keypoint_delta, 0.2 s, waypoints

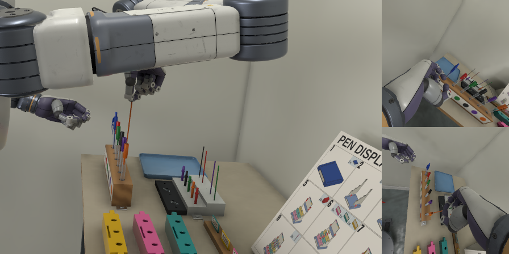R -102 224 1092, -8 99 -6, 32 9 94, 0, tips 17 39 107, 19 52 108, 7 45 63, -11 42 56, -22 42 51. L -254 343 1323, 77 34 -54, -57 0 -82, 3, tips 18 -34 106, 18 -61 108, 6 -43 74, -10 -40 66, -21 -40 59. Camera 1245, 3 23 97, 99 -13 0

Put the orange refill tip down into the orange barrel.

R500516501t501506497i501495496r500500500l501500500 L500500500497500496502500504t500500500i499500500m500500499r500500500l500500500
